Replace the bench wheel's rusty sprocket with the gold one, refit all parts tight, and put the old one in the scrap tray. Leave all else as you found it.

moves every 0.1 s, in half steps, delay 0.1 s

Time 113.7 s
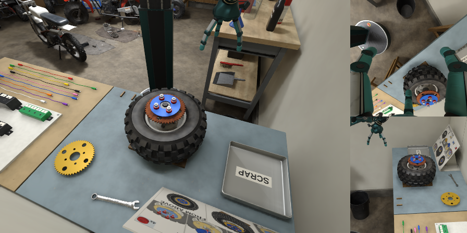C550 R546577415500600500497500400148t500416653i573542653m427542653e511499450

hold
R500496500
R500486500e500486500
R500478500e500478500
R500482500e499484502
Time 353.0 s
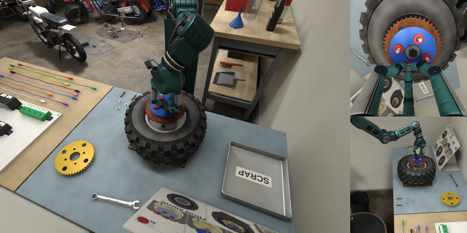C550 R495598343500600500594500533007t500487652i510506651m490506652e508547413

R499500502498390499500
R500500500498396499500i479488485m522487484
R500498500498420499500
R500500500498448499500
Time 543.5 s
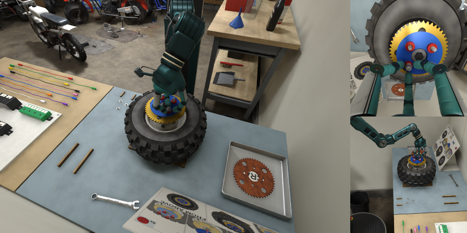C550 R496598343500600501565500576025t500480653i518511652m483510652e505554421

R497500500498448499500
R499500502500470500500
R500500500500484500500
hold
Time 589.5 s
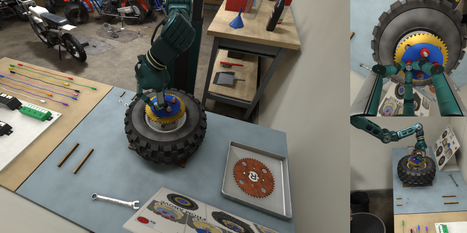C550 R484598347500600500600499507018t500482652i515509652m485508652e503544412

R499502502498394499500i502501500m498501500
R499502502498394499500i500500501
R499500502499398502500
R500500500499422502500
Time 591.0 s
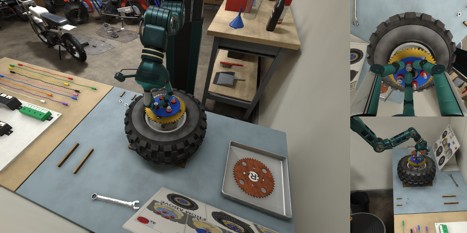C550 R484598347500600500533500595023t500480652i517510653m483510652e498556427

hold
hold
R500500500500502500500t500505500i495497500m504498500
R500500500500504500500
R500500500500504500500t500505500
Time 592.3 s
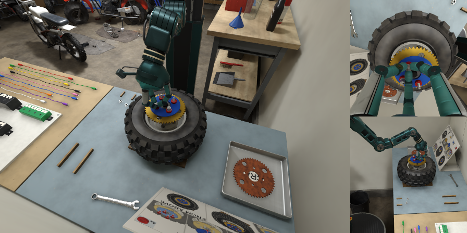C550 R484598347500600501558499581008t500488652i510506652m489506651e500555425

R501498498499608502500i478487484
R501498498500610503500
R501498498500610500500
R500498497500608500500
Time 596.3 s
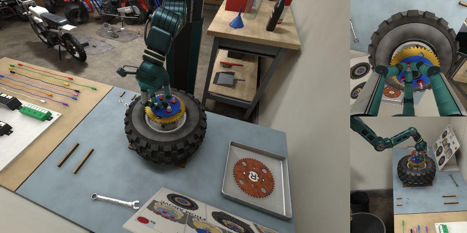C550 R484598347500600500566499575007t500488652i510506652m489506651e500556425

R501498498500608500500t500517490i477487484m522487485
R501498498502610501500
R501498498502610501500
R500498497502610501500
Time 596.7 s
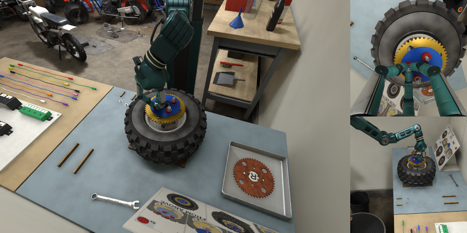C550 R484598347501600500600499503007t500488652i510506652m489506651e502547415

R500498497502604501500
R500498497502580501500
R500496497500552500500
R498496499500530500500
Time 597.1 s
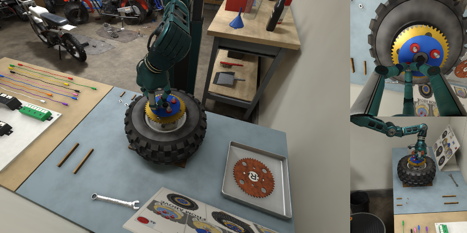C550 R484598347500600500580500440007t500488652i510506652m489506651e501531402

R498498499500514500500
R498498499498506499500
hold
hold
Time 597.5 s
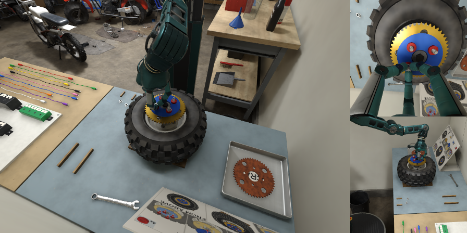C550 R484598347500600500573500432007t500488652i510506652m489506651e500527400

R500498497501496498500t500513493i482490489m516490490
R500498497500490500500t500504498i494496497m506497497
R500498497500480500500t500499500i501500500m499500500
R500498497500464500500t500499500m499501500
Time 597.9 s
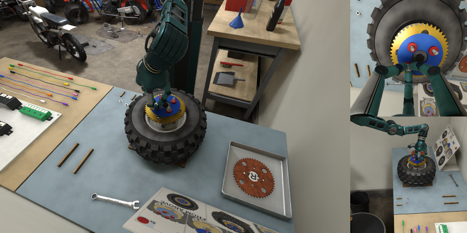C550 R484598347500600500577500436009t500487652i511506653m489506652e500528400

R500500500500434500500t500499500i501500500m498501500
R500502500500406500500t500498499i501500499m497501500
R502502501500396500500t500496499i504502499m496503500
R500502503500394500500t500495500i505503499
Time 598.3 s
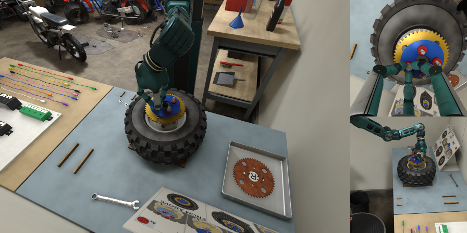C550 R484598347501600500599499486015t500484652i514508653m487508651e502540409

R499502502500392500500m497502501
R499500502498392499500i502501500
R499500502498394499500
R499500502499400502500
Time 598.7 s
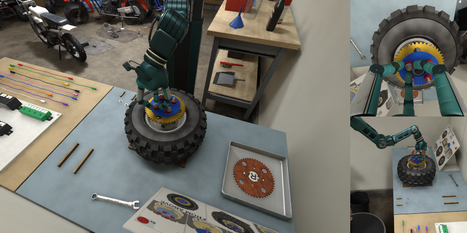C550 R484598347501600501578499563023t500480652i518510652m483510652e502552421

R499500502499422502500
R499502502498450499500
R500502500498472499500
R499500502500486500500
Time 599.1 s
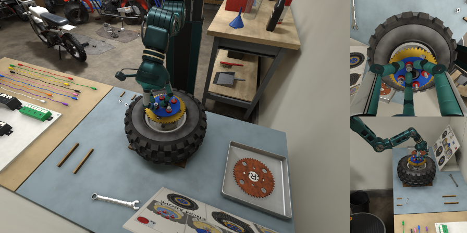C550 R484598347500600500537500593023t500480652i518510652m483510652e498556427

hold
R500500500
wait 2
Rt500502500i498499500m502499500
R500500500500502500500t500504500i496498500m504498500
R500500500500504500500t500504500
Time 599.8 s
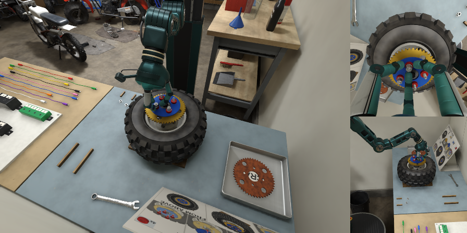C550 R484598347500600500533500594023t500480652i518510652m483510652e498557427

R502500501500506500500t500504500i496498500m504498500
R502500501500506500500t500504500i496498500m504498500
R500500500500506500500t500504500i496498500m505497500
R500500500500512500500t500504500i496498500m500500499
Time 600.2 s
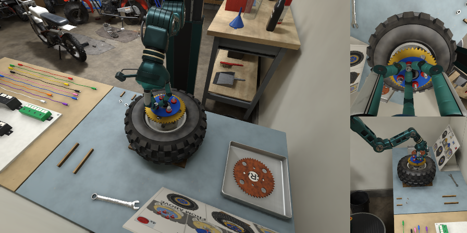C550 R484598347500600500537500593013t500486652i513508652m487507653e498557427

R500500500500524500500t500506497i492495495m509495494
R500502500501558498500t500512493i483490489m518490488
R500502500501592498500t500513492i483490488
R500500500502606501500m518490489
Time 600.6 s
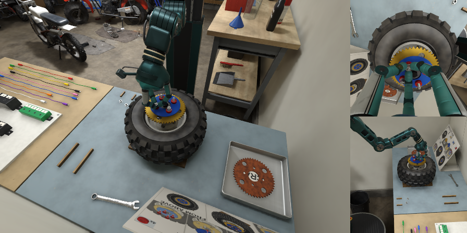C550 R484598347501600500558499582009t500488652i511506652m489506652e500556426

R500498500500610503500t500514492i482490488m520489487
R501498498500610503500t500516491i480489486m522487485
R501498498500608500500t500517490i479488485
R501498498500608500500
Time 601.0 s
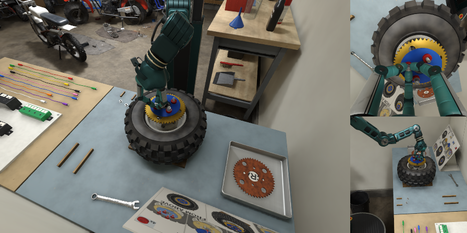C550 R484598347500600500599500513008t500488651i510506651m490506651e503547415

R498498499500604500500
R498498499500580500500
R500498500500552500500
R500498500500528500500
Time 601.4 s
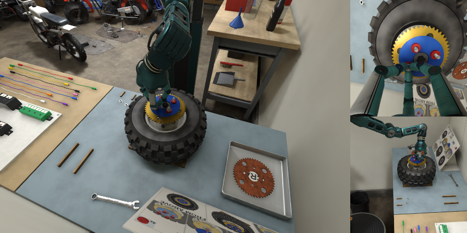C550 R484598347500600500582500443007t500488651i510506651m490506651e501532403

R500498500501514498500t500512494i485492491m516491491
Rt500511494m515491491
hold
hold
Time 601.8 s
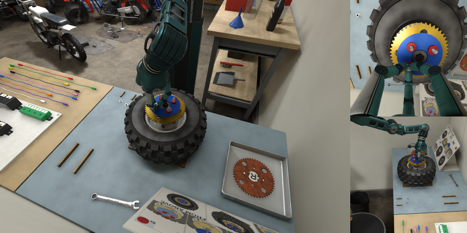C550 R484598347500600500573500432008t500488651i511506652m489506652e500526399

R500498500
hold
R498496499
hold
hold
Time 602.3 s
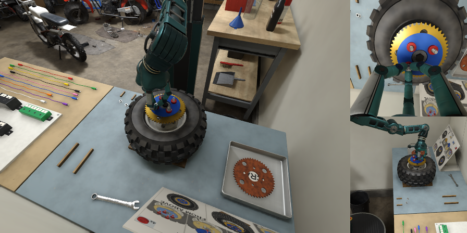C550 R484598347500600500573500432008t500488651i511506652m489506652e500526399

R500496497499496502500t500509495i489493493m512493493
R500498497499490502500t500503499i496498498m504497498
R500498500500480500500t500499500i501500500m499500500
R500498500498464499500t500499500m498501500
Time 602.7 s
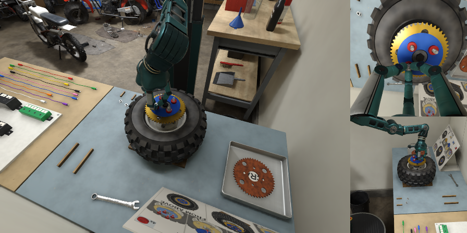C550 R484598347500600500576500435009t500487652i512507652m490506652e500527400

R501500498498434499500t500498500i501500500m498501500
R500500500500408500500t500498499i501501499m498501500
R500500503502396501500t500496499i503502499m495503500
R500502503500394500500t500496500i504502499
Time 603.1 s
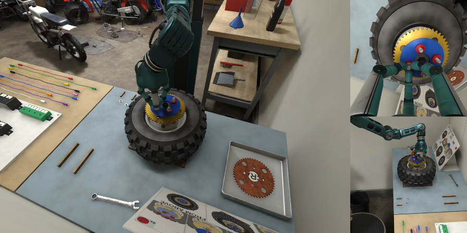C550 R484598347501600500597499476014t500484652i514508653m488507652e502540409

R500502503500392500500
R499500502500394500500i502501501m498501501
R499500502500394500500
R499502502498398499500
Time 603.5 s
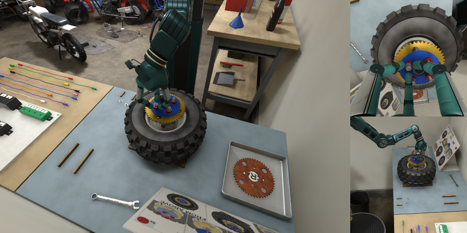C550 R484598347500600501584499555023t500481652i517510652m483510652e502552421

R500500500497422500500
R500500500497450500500
R499502502500472500500
R499502502501486498500
